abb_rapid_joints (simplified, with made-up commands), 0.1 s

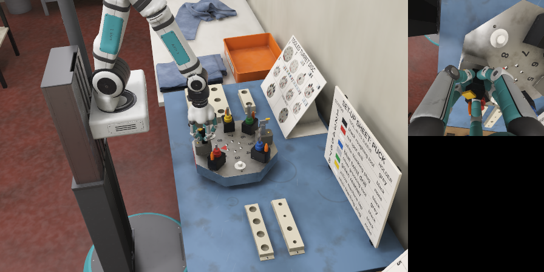R joints 13 11 146 0 22 25, 361 -68 159, 2 -1 -100, 80 -60 2, 17, tips 0 -17 145, 15 -4 146, 10 13 146, -9 13 146, -15 -5 146. Torso joints 819. Base. Camera 245 -1310 1192, 7 77 -64, 99 -15 -6
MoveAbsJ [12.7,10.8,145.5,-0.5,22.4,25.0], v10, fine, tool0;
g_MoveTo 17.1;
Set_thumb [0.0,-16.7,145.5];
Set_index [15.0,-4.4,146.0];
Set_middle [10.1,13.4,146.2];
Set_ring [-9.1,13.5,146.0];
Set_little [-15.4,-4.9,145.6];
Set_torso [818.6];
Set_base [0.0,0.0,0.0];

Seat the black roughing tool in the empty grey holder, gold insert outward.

MoveAbsJ [12.7,10.8,145.6,-0.4,22.3,24.9], v10, fine, tool0;
g_MoveTo 19.5;
Set_thumb [0.0,-17.7,145.5];
Set_index [16.0,-4.4,146.0];
Set_middle [10.8,14.4,145.7];
Set_ring [-9.1,14.6,146.1];
Set_little [-16.4,-4.9,145.6];
Set_base [-0.1,-0.2,0.0];
